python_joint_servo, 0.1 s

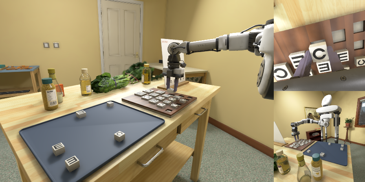R joints 82 104 -97 92 -76 82 98, 680 -326 56, 0 0 -100, -100 0 0, 36. Torso joints 654. Base. Camera 284 430 288, 63 -72 -29, -75 -66 1
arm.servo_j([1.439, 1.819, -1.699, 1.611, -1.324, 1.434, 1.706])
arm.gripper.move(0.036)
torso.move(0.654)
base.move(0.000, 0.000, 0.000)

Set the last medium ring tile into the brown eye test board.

arm.servo_j([1.439, 1.816, -1.702, 1.614, -1.327, 1.431, 1.709])
arm.gripper.move(0.026)
